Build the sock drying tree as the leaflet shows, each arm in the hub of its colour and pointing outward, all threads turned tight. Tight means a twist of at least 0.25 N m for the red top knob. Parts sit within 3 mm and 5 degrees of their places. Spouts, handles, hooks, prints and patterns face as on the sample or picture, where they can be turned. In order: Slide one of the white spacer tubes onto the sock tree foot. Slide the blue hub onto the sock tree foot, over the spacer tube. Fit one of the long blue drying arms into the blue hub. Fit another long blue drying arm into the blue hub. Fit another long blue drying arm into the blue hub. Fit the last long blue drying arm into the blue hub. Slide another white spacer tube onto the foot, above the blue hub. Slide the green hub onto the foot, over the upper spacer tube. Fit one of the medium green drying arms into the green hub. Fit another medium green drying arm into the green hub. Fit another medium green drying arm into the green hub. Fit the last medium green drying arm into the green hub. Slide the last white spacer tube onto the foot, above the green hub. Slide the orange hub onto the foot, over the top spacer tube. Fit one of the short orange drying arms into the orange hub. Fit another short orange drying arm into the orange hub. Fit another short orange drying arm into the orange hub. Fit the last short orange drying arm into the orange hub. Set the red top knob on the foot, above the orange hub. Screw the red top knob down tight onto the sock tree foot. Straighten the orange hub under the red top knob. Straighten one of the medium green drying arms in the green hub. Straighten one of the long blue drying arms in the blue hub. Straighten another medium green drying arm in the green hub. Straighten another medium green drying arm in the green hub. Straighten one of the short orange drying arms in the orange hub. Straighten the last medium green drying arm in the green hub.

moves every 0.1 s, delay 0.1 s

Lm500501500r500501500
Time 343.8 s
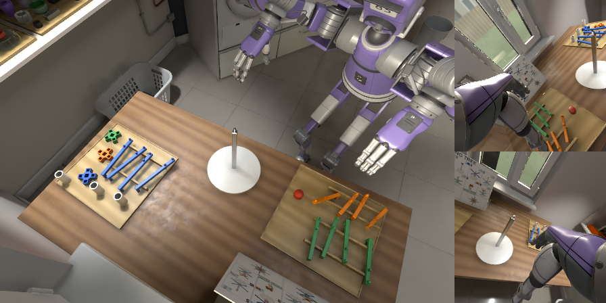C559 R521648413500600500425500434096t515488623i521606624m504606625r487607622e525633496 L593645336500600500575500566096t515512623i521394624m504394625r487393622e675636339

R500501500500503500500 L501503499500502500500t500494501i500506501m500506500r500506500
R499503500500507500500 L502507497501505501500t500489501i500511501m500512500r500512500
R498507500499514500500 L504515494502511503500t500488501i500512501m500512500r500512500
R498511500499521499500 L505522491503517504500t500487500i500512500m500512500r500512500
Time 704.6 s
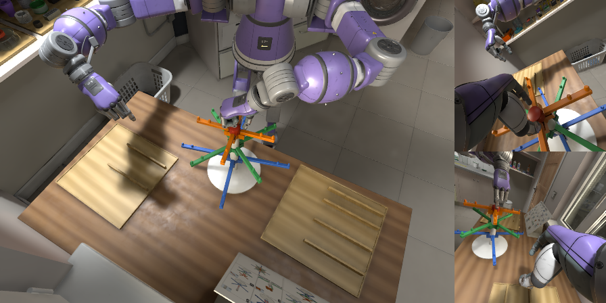C559 R425652374525596508563490423029t515516625i515577625m506543574r490540566e411623456 L505656365501600500600499491024t515481624i515426626m507456574r490460566e596616384

L499500501500451501500
L500500500501454501500e501485502
L500502500500465501500
L499503499500477501500
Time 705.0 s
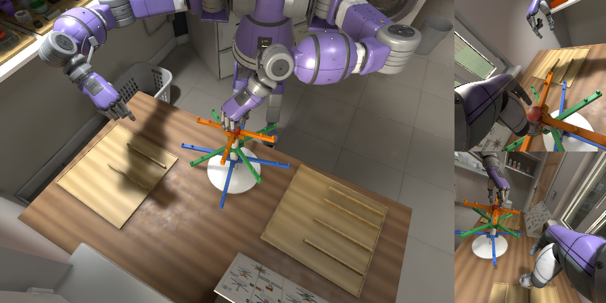C559 R425652374525596508563490423029t515516625i515577625m506543574r490540566e411623456 L505656366500600500584500554024t515481624i515426626m507456574r490460566e601608386

L500502499500489500500
L500501500
hold
hold
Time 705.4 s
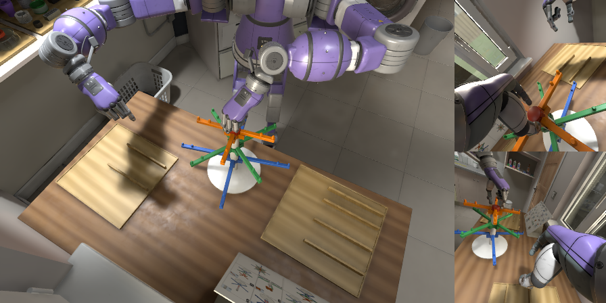C559 R425652374525596508563490423029t515516625i515577625m506543574r490540566e411623456 L505657365500600500576500565024t515481624i515426626m507456574r490460566e599607386

L500502500500501500500
L500505500500502500500
L501506499500502500500
L501505499500502500500
L500503500
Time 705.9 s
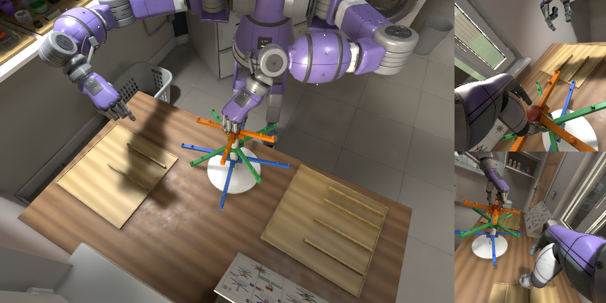C559 R425652374525596508563490423029t515516625i515577625m506543574r490540566e411623456 L505659365500600500577500564024t515481624i515426626m507456574r490460566e600608386

hold
hold
Lt500497500i500504499
Lt500495500i500506499
hold
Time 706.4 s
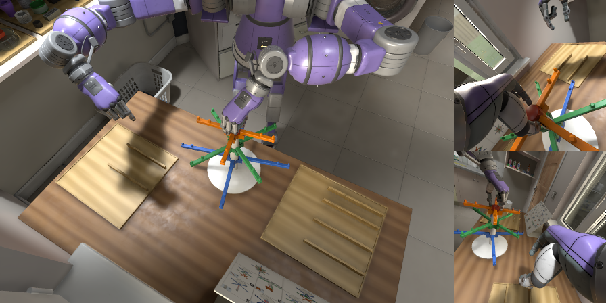C559 R425652374525596508563490423029t515516625i515577625m506543574r490540566e411623456 L505659365500600500578500563022t515479624i515428625m507456574r490460566e600609386

Lt500496500
Lt499500500i500499500
Lt501486497i502513497m500500498r500500498
Lt503472491i504527491m500500497r500500497
Lt504463485i505536484m500500497
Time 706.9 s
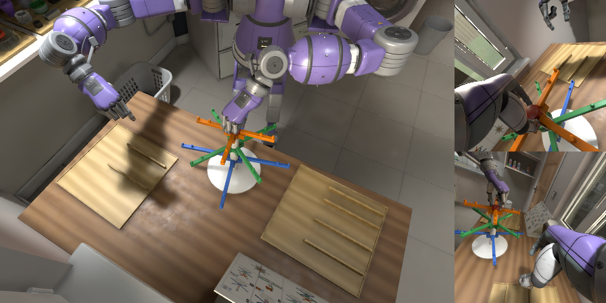C559 R425652374525596508563490423029t515516625i515577625m506543574r490540566e411623456 L505659365500600500578500563016t515475624i516432625m507456573r490460564e600609386

L500500500500501500500m500500497r500500497
L500500500500508500500t505463485i505535484m500500497r500500497
L500500499500515501500m500500497
L500500499500519501500m500500497r500500497
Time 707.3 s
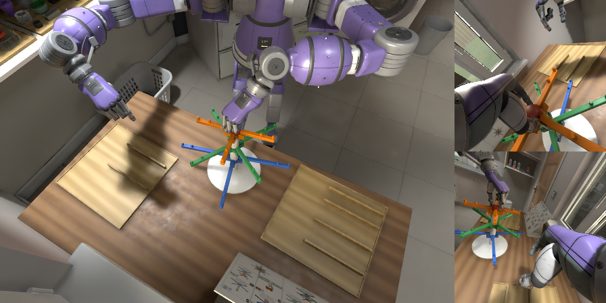C559 R425652374525596508563490423029t515516625i515577625m506543574r490540566e411623456 L505659365500600500582500557015t516474624i515432625m507456570r490460561e600609386

L500500499500520500500
L500500500500520500500t501464484m500500497r500499497
L500500500500520500500t498464485m500500497
L499500501500520500500
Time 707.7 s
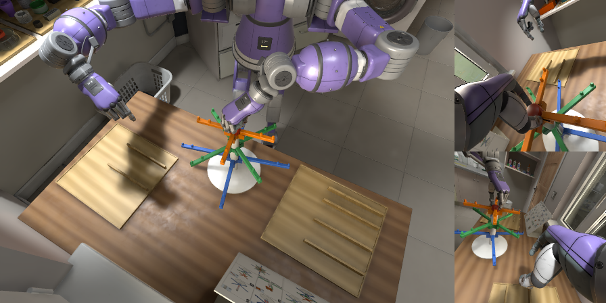C559 R425652374525596508563490423029t515516625i515577625m506543574r490540566e411623456 L506660365500600500594500533014t523473624i515432625m507456566r490459558e602612386

L499499501500519500500t493466485i507536483m500499497r500499498
L499499501500513501500
hold
L500500501t493465485r500499499
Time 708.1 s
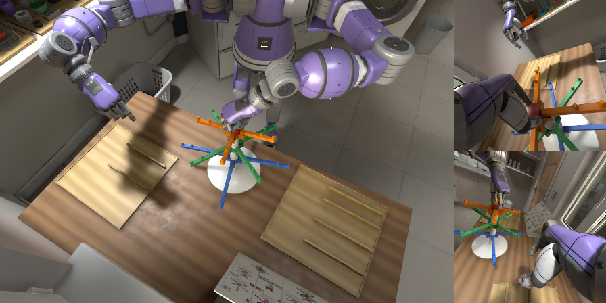C559 R425652374525596508563490423029t515516625i515577625m506543574r490540566e411623456 L505659365499600500599501513014t523473624i515432625m507455563r490458556e601615385

hold
L500501501500500500500t492465485i507537483r500499500
L500501501500496499500
L500501502500493499500t496474491i505529489e501492501
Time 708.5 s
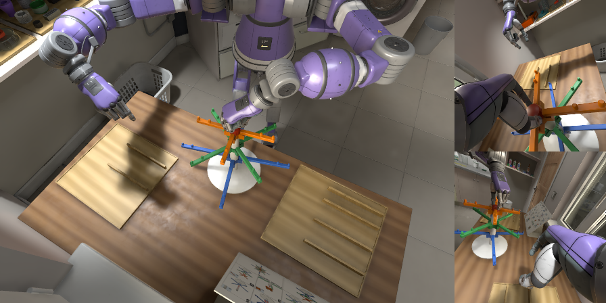C559 R425652374525596508563490423029t515516625i515577625m506543574r490540566e411623456 L505659365499600500599501513014t521473624i515432625m507455563r490457555e601615385

L499501502500494500500t498491498i502511498
Lt502500500i500500499
Lt502501500i500499500
L500500501t502501500i500499500
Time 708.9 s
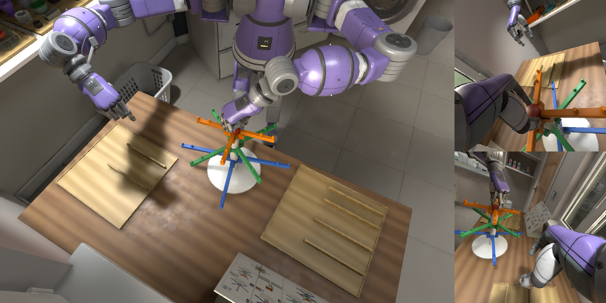C559 R425652374525596508563490423029t515516625i515577625m506543574r490540566e411623456 L505659365500600500598500521017t520475624i514431625m507455563r490457556e602613386

Lt501501499i500498500
Lt500505500i500496500m500501502r500501501
Lt497506500i500494500m500501506r500502505
L500500499500499500500t496504500i501496500m500502507r500501505
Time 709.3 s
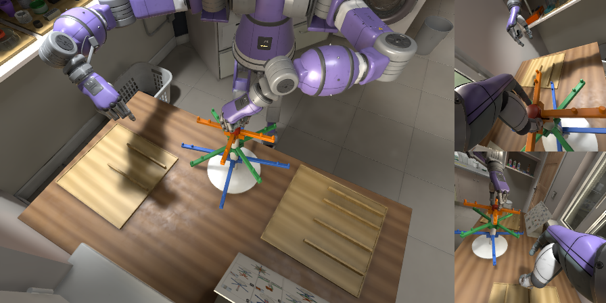C559 R425652374525596508563490423029t515516625i515577625m506543574r490540566e411623456 L505659366500600500598500520023t520479624i514426625m507456565r490458557e602613386

L500500499500492500500t496501500i501500500m500501507r500501505
L500500499500485500500t497500500m499500506r500501505
L500500500500478500500r500501505
L500500500500474500500r500501504
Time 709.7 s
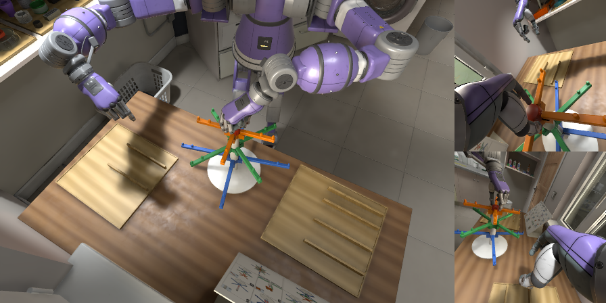C559 R425652374525596508563490423029t515516625i515577625m506543574r490540566e411623456 L505660365500600500593500538025t516481624i515426625m506457573r490459564e602611386

L500500500500475500500t499499500
L500500500500480500500t499498500i500501500m500500501e494490500
L500500500500488500500t500496500i500504500
Lt500496500
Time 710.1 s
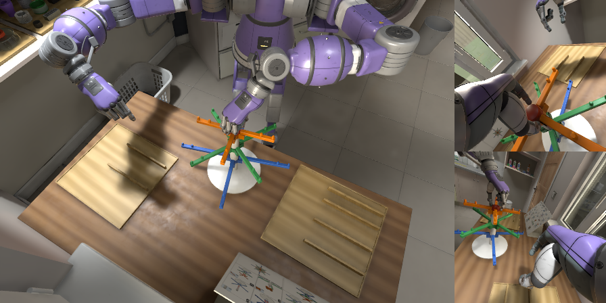C559 R425652374525596508563490423029t515516625i515577625m506543574r490540566e411623456 L505660365499600500578500562022t515479624i515427625m506457574r490460566e600608386

L500500500t500496500i500504500
Lt500501500i500503500
Li500504500
Lt500493499i500505499
Lt501480496i502517496m500500497r500500497
L500500500500501500500i502517495
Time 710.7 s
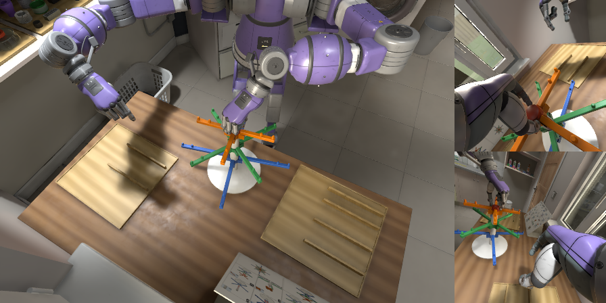C559 R425652374525596508563490423029t515516625i515577625m506543574r490540566e411623456 L505660365499600500578500563019t515478624i515431625m506457574r490460566e600608386

L500500500500506500500t501481495i502517495m500500497r500500497
L500500500500512500500i502518495m500500497r500500497
L500500500500516500500t501479494i503520494m500500497r500500497
L500500500500517500500t501476493i504523493m500500497
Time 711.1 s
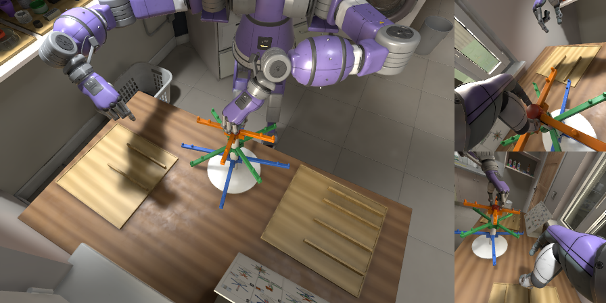C559 R425652374525596508563490423029t515516625i515577625m506543574r490540566e411623456 L505660365500600500584500554017t516476624i515431625m506457570r490460562e601608386

L499500500500517500500t500473491i505527490m500500497r500499497
L499500500500517500500t499469489i506531488m500500497
L500500500500516500500t498466487i506534486m500500497r500499497
L500500500500517500500t497464485i507536484m500500497
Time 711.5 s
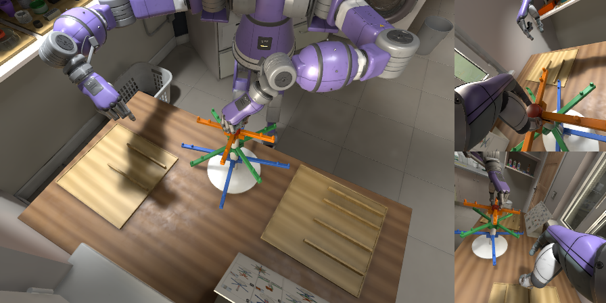C559 R425652374525596508563490423029t515516625i515577625m506543574r490540566e411623456 L505660365500600500594500533015t520475624i514432625m506457566r490459559e602611386

L500500501500517500500t496463484i507537483m500499498r500499498
L500500501500516500500t494464485i507538483
L500500501500511500500
Lt493464485m500499499r500499499
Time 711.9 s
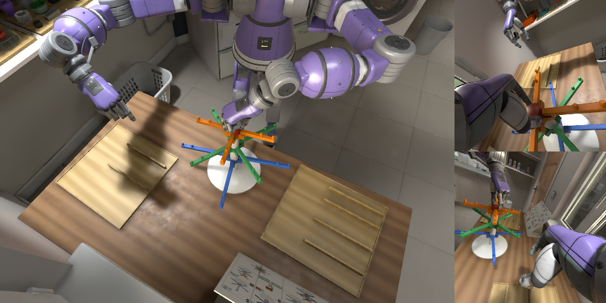C559 R425652374525596508563490423029t515516625i515577625m506543574r490540566e411623456 L505660365500600500599500512014t522473624i515432625m506456564r490458556e601614386

hold
hold
L499500501500495500500e502493501
L499500502500491500500t494473490i505531488
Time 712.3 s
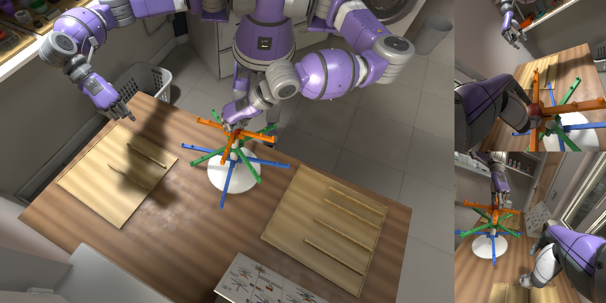C559 R425652374525596508563490423029t515516625i515577625m506543574r490540566e411623456 L505660365499600500599501511015t521473624i515431625m506455563r490457556e601615385

L499500502500493500500t498490498i502511498
Lt501500500i498500500
Lt501500500i493498500
Lt502500499i498498499
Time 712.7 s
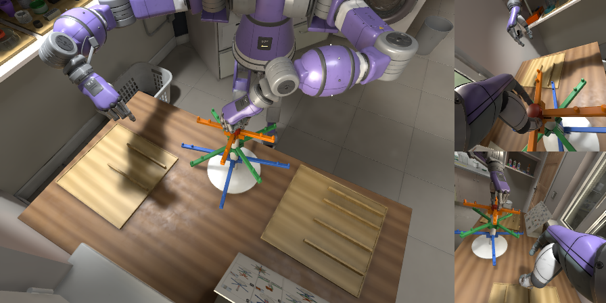C559 R425652374525596508563490423029t515516625i515577625m506543574r490540566e411623456 L505659365499600500598501520019t519476625i516430626m506455563r490457556e602612386

Lt503500499i499498499
Lt502504499i499496499m500501502r500501502
Lt498505500i499496500m500501506r500501505
L500500500500498500500t496504500i500498500m500502507r500503506
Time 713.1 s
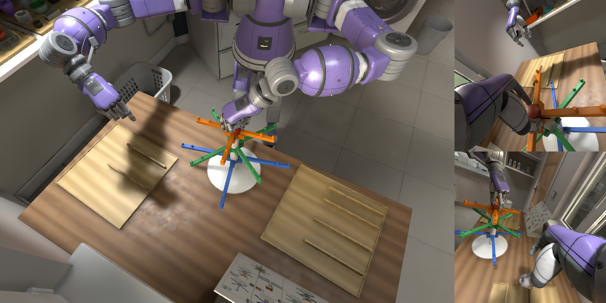C559 R425652374525596508563490423029t515516625i515577625m506543574r490540566e411623456 L505660365499600500598501519023t521479624i515426625m506456564r490458557e602613386

L500500500500492500500t495501501i500501501m500501507r500502507
L501500499500485500500m500500506r500501505
L500500499500478500500t498499500r500500504
L500500500500474500500
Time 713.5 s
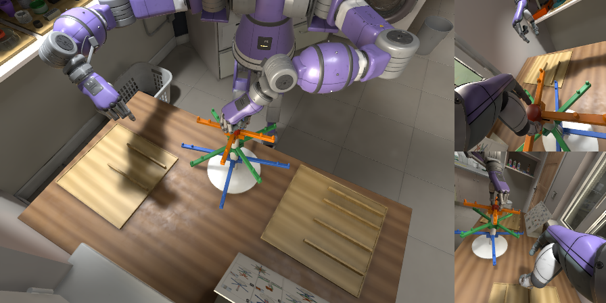C559 R425652374525596508563490423029t515516625i515577625m506543574r490540566e411623456 L505660365499600500595500533025t516481625i514426626m506457572r490460564e602611386

L500499500500474500500
L500500500500479500500t500497500i501504500m500500501e494490500
L500500500500488500500t500496500i501507500
hold
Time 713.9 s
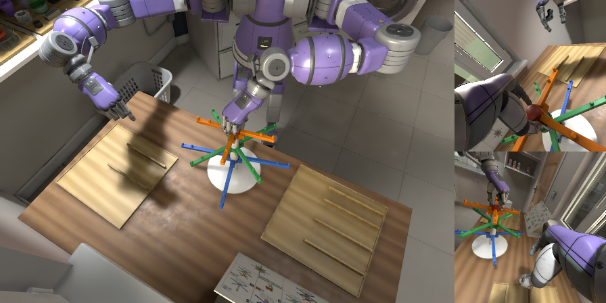C559 R425652374525596508563490423029t515516625i515577625m506543574r490540566e411623456 L505660365499600500579500561022t515479624i515428626m506457574r490460566e600607386

L500499500500499500500t500496500i500507499
L500500500t500496500i500501499
Lt500490498i501513497m500500499r500500499
Lt501483495i502520494m500500497r500500497
Lt501483495
L500500500500501500500t501483495i503519494m500500497r500500497
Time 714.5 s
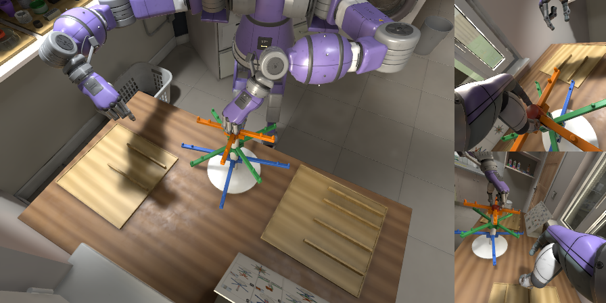C559 R425652374525596508563490423029t515516625i515577625m506543574r490540566e411623456 L505660365500600500578500563016t515476624i515433625m506457572r490460564e600606386

L500500500500507500500m500500497r500500497
L501499499500513500500m500500497
L501499499500516500500t501481495i503520494m500500497r500500497
L500500500500516500500t500477494i504524492m500500497r500499497
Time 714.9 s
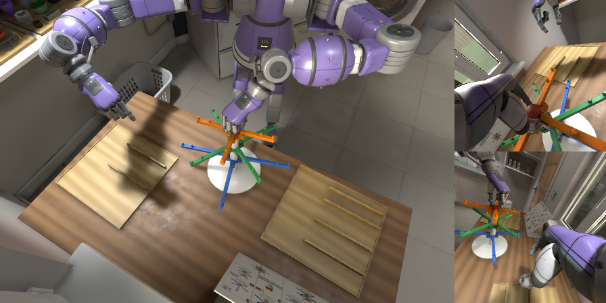C559 R425652374525596508563490423029t515516625i515577625m506543574r490540566e411623456 L505660365500600500585500553016t518475624i515433625m506457569r490460561e601607386

L500500500500517500500t498473492i505528490m500500497
L500500500500517500500t497470489i506531487m500500497r500499498
L499500502500517500500t495467487i504535484r500499498
L499500503500518500500t495464485i503539481m500499498e498505499
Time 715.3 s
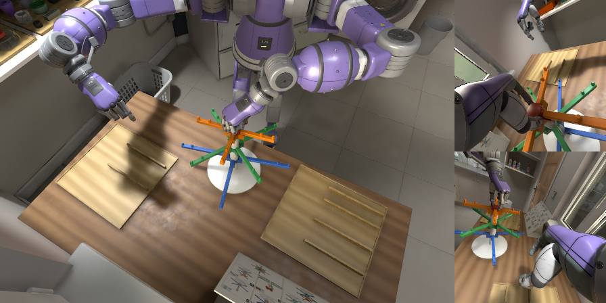C559 R425652374525596508563490423029t515516625i515577625m506543574r490540566e411623456 L506660364500600500594500533015t522474624i515433625m506457565r490459557e602610386

L500500501500518500500t495464485r500499499
L500500501500517500500t493465485r500499499
L500500502501512500500t491465485m500499499
hold
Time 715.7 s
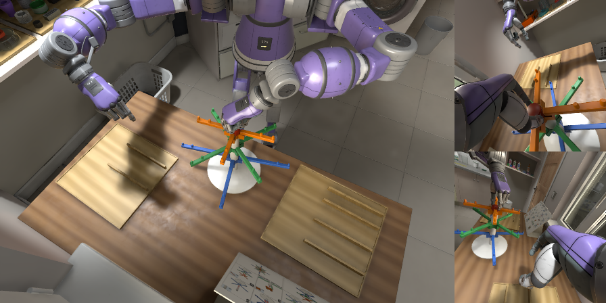C559 R425652374525596508563490423029t515516625i515577625m506543574r490540566e411623456 L505660364499600500599501511014t525473624i515433625m506456563r490457556e601613386

Lt489466485
hold
L500500502500500500500
L500500502500491499500t487466485i507540480
L499500503500484499500t495473490i506531487
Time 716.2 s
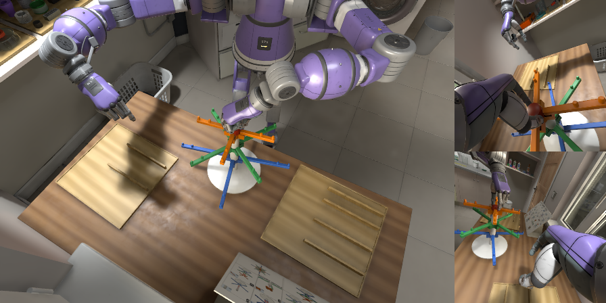C559 R425652374525596508563490423029t515516625i515577625m506543574r490540566e411623456 L505660364499600500599501510014t524473624i515433625m506455563r490457556e601613385

L499500503500487500500t497491498i502511498
Lt503500500i500499500
Lt504500500i500498500
Lt503501500i500498500
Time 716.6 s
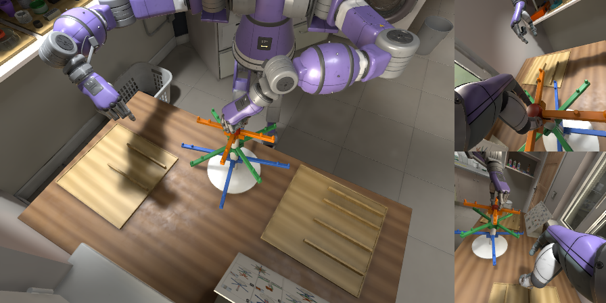C559 R425652374525596508563490423029t515516625i515577625m506543574r490540566e411623456 L505660365499600500596501526017t521475624i514432626m506455563r490457556e602611386

L499500501500500500500t502501500i500498500
Lt499505500i500495500m500501502r500501502
Lt495505500m500501506r500501505
Lt494503500i501498500m500502507r500503506
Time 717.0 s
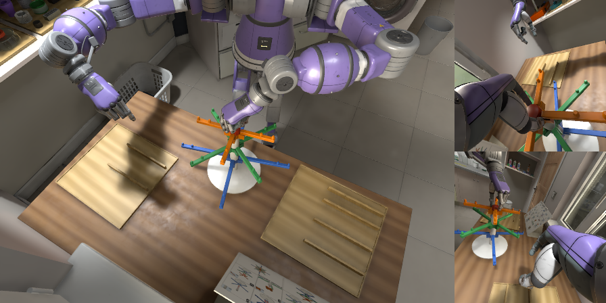C559 R425652374525596508563490423029t515516625i515577625m506543574r490540566e411623456 L505660365499600500597501526021t524477624i514428626m506455563r490457556e602611386

Lt494501500m500501507r500502506
L500500500500498500500t496500500m500500506r500501505
L501501501500490500500t497500500r500500504
L501503501500482500500e501488502
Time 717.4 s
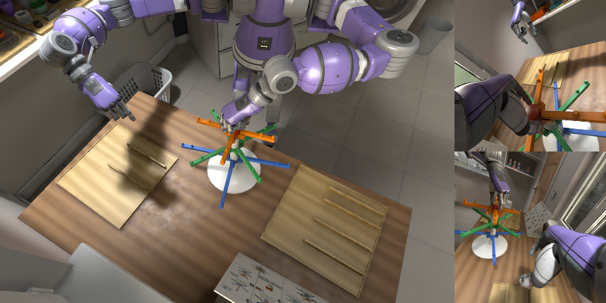C559 R425652374525596508563490423029t515516625i515577625m506543574r490540566e411623456 L505660365499600500596501527024t517481624i515426626m506457572r490460563e602611386

L501506501500482500500
L500509501500487500500
L500512500500492499500
L500510500500494499500
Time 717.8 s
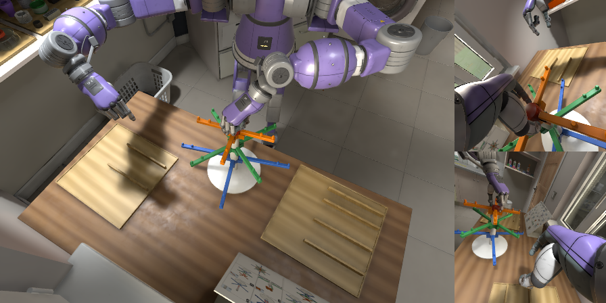C559 R425652374525596508563490423029t515516625i515577625m506543574r490540566e411623456 L505662365499600500588501547024t515481624i515426626m506457574r490460566e602608386

L500506500500493500500
L500502500500491500500
L500501500500489500500m500500501
L500501500500488500500
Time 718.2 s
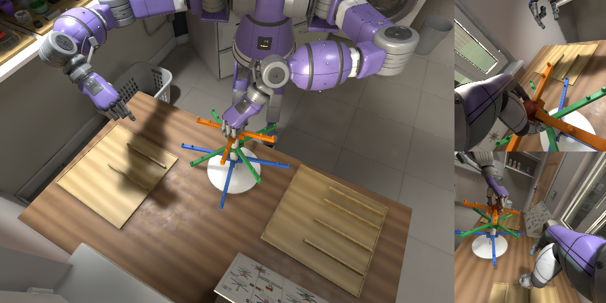C559 R425652374525596508563490423029t515516625i515577625m506543574r490540566e411623456 L505664365500600500583500556024t515481624i515426626m506456573r490460566e600608386

L500501500500488500500
L500501500500488500500
L501501500500488500500i499500500m499500502
L501501500500488500500
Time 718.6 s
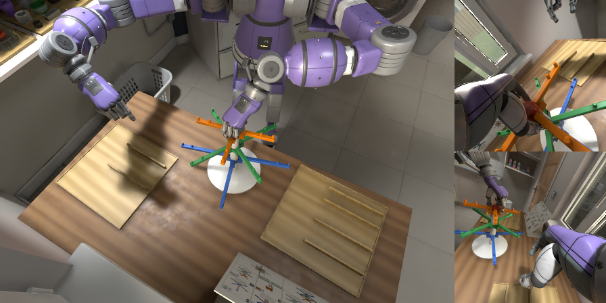C559 R425652374525596508563490423029t515516625i515577625m506543574r490540566e411623456 L505664365500600500572500570025t514481624i516426626m506456574r490460566e598608386

L501501500500492500500
Lt505499500i498500499
Lt506498500i497500499
Lt507498500
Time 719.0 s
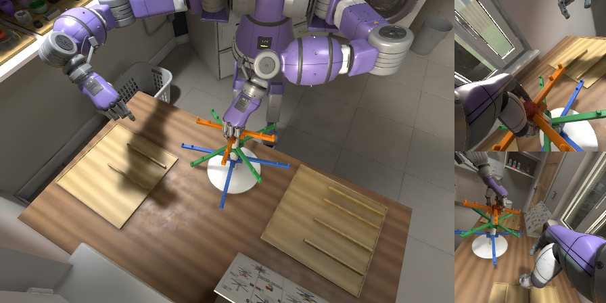C559 R425652374525596508563490423029t515516625i515577625m506543574r490540566e411623456 L505664365499600500564501577026t511482624i517425626m506456574r490460566e597608385

L501501500500498499500t506498500m501501501
L501501500500496500500t505494499i499505499m501500499e497496500
L501501499500494500500t505489499i500509499m501500497r500500497
L501501499500494500500t505486498i500512498m500500497
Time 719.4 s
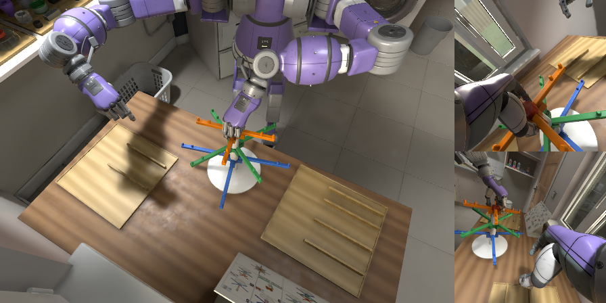C559 R425652374525596508563490423029t515516625i515577625m506543574r490540566e411623456 L505665366499600500563500578025t510481624i517426625m506456573r490460566e596607385

Lm500500497r500500497
Lt506489499i499510498m500500497r500500497
Lt507492500i499508499m500500497
Lt507494500i499505499m500500497r500500497
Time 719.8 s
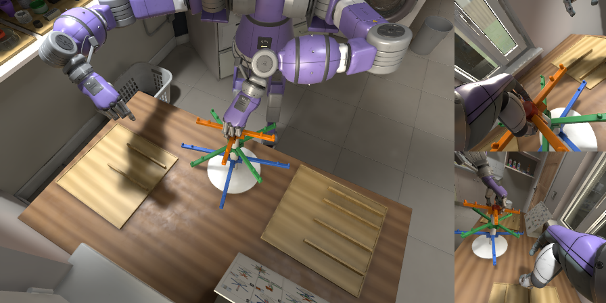C559 R425652374525596508563490423029t515516625i515577625m506543574r490540566e411623456 L505665366499600500560500580023t509480624i517426625m506456569r490460561e596607385

L501501499500496500500t506496500i498504499m500500497r500499498
L501501499500494500500i498504499m500500499
L501501499500495499500t507497500i498503500m500500501r500499501
L501501499500497499500m500500502r500500502
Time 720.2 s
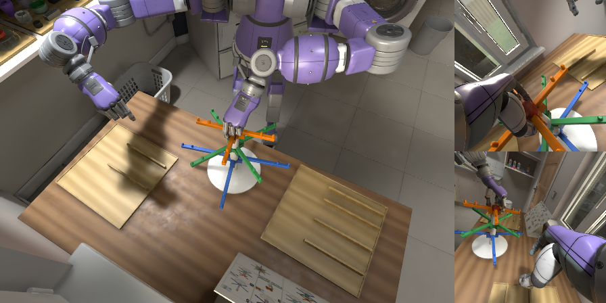C559 R425652374525596508563490423029t515516625i515577625m506543574r490540566e411623456 L505665366499600500557501582025t507481624i517426625m506456566r490459559e595607385

Lt508495500i498505499
L501501499500498500500
Lt508496500i498504499
Lm500500501
L501501499500498500500t508494500i498505499
L501501499500495500500t508493500i498507499m500500499r500500499
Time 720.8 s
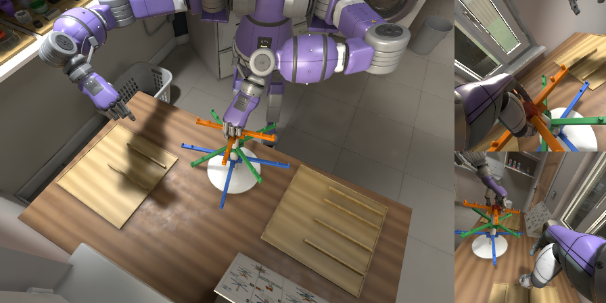C559 R425652374525596508563490423029t515516625i515577625m506543574r490540566e411623456 L505665366500600500556500583025t507481624i517426625m506456569r490459561e594607385

L501501499500493500500t508492500m500500497r500499498
hold
Lt509493500m500500498r500499498
Lt510494500i498505499
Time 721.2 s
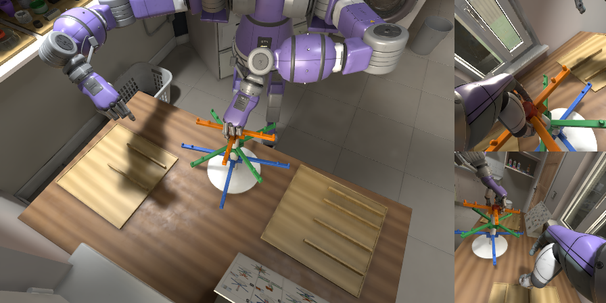C559 R425652374525596508563490423029t515516625i515577625m506543574r490540566e411623456 L504665366499600500552501585025t505481623i517426625m506456566r490458559e594607385

Lt510496500i498504499m500500501r500500501
L501501499500497499500t510497501i498503500m500500502r500501502
L501501499500495499500i498502500m500500503r500501503
L501501499500493500500t510495500i498504499
L501501499500494500500t510495500
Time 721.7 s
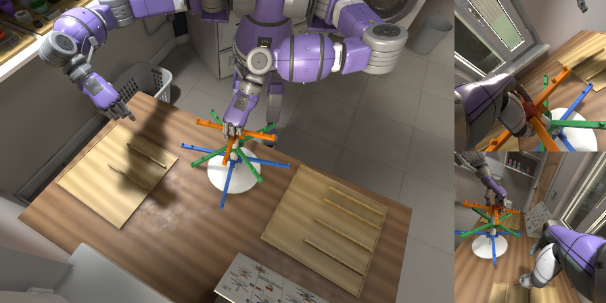C559 R425652374525596508563490423029t515516625i515577625m506543574r490540566e411623456 L504664366500600500550501587025t505481624i518426626m506456568r490459561e593606385

Lt510496500i497503499
Lt511495501i498504500
Lt511492500i498507499m500500499r500500499
Lt511490500i498509499m500500497r500499497
L501501499500496499500t511492500i498507499
L501501500500494499500t511494500i498505499
